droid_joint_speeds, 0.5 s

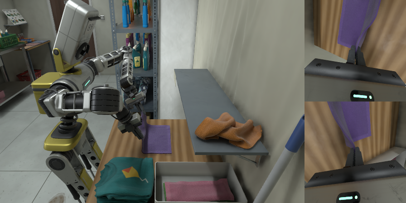R joints 111 32 -128 136 -129 62 25, 374 -97 946, 47 10 -87, 88 1 48, 3. L joints 105 52 -124 139 -133 58 9, 373 136 947, 46 -21 -86, -88 0 -47, 4. Torso joints 442. Base. Camera 462 -931 1559, -3 89 -45, 100 3 -1

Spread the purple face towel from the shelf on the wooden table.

[-0.07, -0.02, -0.02, 0.05, -0.10, 0.06, 0.09, 0.95, -0.07, 0.01, -0.02, 0.05, -0.12, 0.04, 0.07, 0.94, 0.000, 0.000, 0.000, 0.000]
